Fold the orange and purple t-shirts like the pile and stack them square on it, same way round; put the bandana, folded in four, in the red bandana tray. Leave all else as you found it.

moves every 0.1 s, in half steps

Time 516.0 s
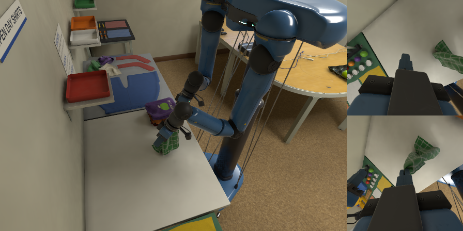C543 R507687446460587472535543583002e553678526 L484687400452587496538525589000e578678420

hold
hold
hold
hold
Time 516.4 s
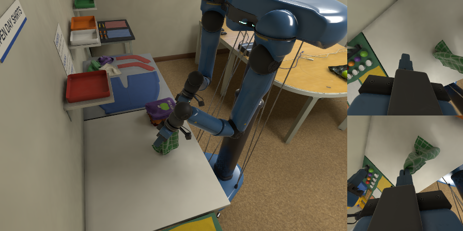C543 R507687446460587472535543583002e553678526 L484687400452587496538525589000e578678420

hold
R498508499 L502506501501500498527
R498518499501502498500 L505512503502498497500
R496526500503502495500 L509520505505494496500
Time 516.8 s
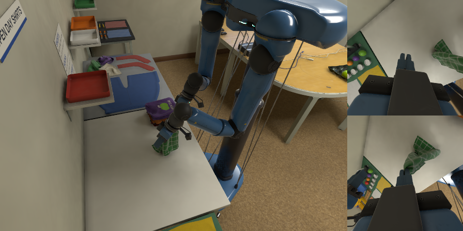C543 R506690446461588473537542583002e553678527 L484689401453588496537524590012e578678420

R495530502501500494500 L511526509505492496500
R495532502501498494500 L512528511506490494500
R494530503503500495500 L514528512506488494500
R491528504503500495500 L515534513507488492500
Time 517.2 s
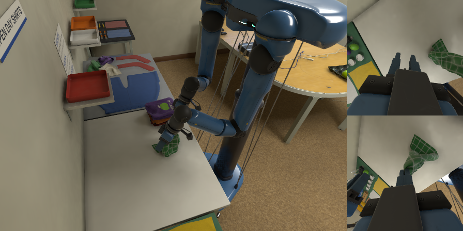C543 R505697447465590475538538584002e554678528 L487696403457590496531518593027e581678421

R489528508501498494500 L518538517508486491500
R487526515500496496500 L521542519509482489500
R486524524502498497500 L524544523509478489500
R486522529503496495500 L526546526510478487500
